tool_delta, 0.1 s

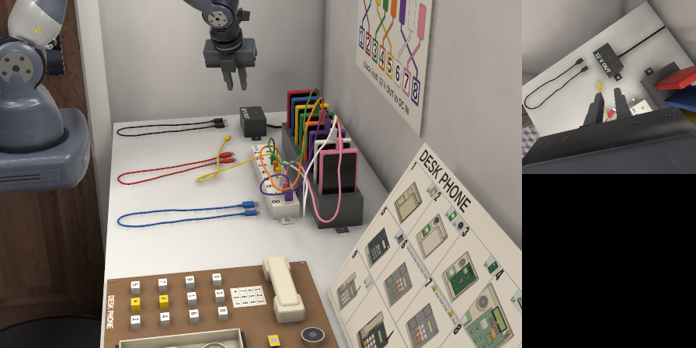R -62 575 1636, 12 90 41, 99 -6 -16, 21. Base. Camera 1535, 0 44 90, 100 1 0

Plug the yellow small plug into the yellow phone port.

R499481523500522507500 B500500500
